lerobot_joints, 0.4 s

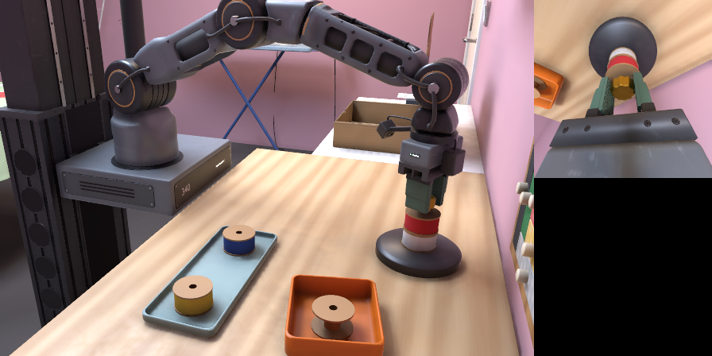R joints 11 57 53 0 70 18, 659 -114 106, 0 0 -100, 48 88 0, 32. Torso joints 469. Base. Camera 657 -873 426, -31 88 -37, 94 34 0
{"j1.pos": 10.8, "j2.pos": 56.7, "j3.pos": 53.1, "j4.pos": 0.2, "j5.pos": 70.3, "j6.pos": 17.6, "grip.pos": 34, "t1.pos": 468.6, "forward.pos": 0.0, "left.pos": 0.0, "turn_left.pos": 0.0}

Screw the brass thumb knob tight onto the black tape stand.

{"j1.pos": 10.8, "j2.pos": 57.1, "j3.pos": 52.4, "j4.pos": 0.1, "j5.pos": 71.0, "j6.pos": 70.3, "grip.pos": 24, "t1.pos": 468.7, "forward.pos": 0.0, "left.pos": 0.0, "turn_left.pos": 0.0}
